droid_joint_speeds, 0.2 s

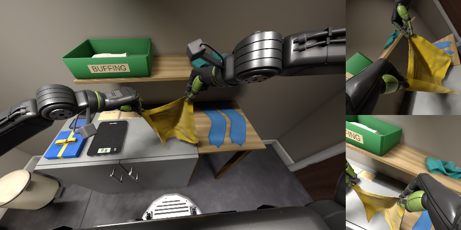R joints 136 48 -112 132 80 -58 97, 409 -82 1127, 7 35 -93, 100 0 7, 0, tips 15 38 125, 17 51 125, 6 45 63, -10 43 56, -22 42 51. L joints 66 62 -55 133 74 -49 12, 412 92 1065, 30 -29 -91, -47 79 -40, 0, tips 6 -48 123, 19 -40 122, 6 -47 63, -10 -43 56, -22 -42 51. Torso joints 413. Base. Camera 101 -6 1380, 67 -5 -74, -8 -100 0

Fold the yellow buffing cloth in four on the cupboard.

[0.24, -0.49, 0.13, -0.27, 0.36, -0.46, -0.21, 1.00, 0.000, 0.000, 0.000, 0.000, 0.000, 0.000, 0.000, 0.000, 0.000, 0.000, 0.000, 0.000, 0.000, 0.000, 0.000, 0.01, -0.23, -0.09, -0.10, -0.10, -0.26, 0.47, 1.00, 0.000, 0.000, 0.000, 0.000, 0.000, 0.000, 0.000, 0.000, 0.000, 0.000, 0.000, 0.000, 0.000, 0.000, 0.000, 0.000, 0.000, 0.000, 0.00]
